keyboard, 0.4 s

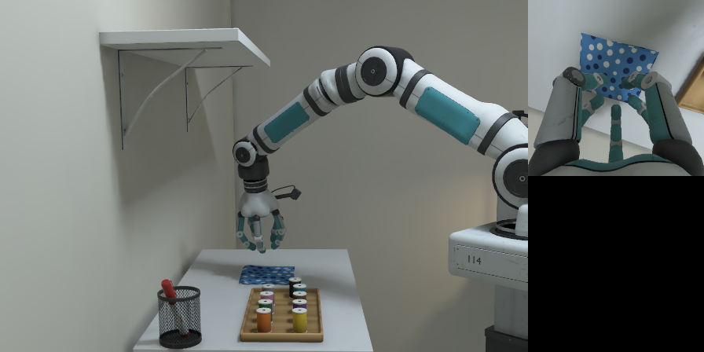R -7 366 1608, 11 97 21, -70 23 -68, 44, tips 0 -34 146, 26 -9 146, 16 23 146, -16 23 146, -27 -9 146. Camera 1410, 0 12 99, 100 2 0

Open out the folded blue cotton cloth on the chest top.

> d37 f36 w56 k11 q4 j5 z2 index 0 0 1 middle 0 0 1 ring -1 0 0 little 0 0 1
